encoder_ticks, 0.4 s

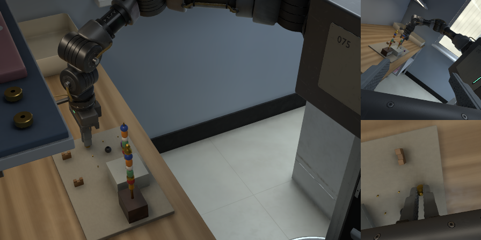R joints 94 48 -118 71 -65 10 -60, 572 -493 39, 4 0 -100, -9 -100 0, 10. L joints 11 53 26 136 -63 40 -79, 352 246 335, 12 -99 -12, -93 -15 34, 110. Torso joints 738. Camera 915 523 972, -41 -65 -64, -84 54 0
3118,2599,703,2856,1310,2157,1362,10,2170,2649,2346,3598,1336,2509,1147,110,738

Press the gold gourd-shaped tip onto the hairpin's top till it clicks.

3161,2612,713,2899,1267,2155,1376,0,2168,2649,2348,3598,1336,2510,1147,110,738
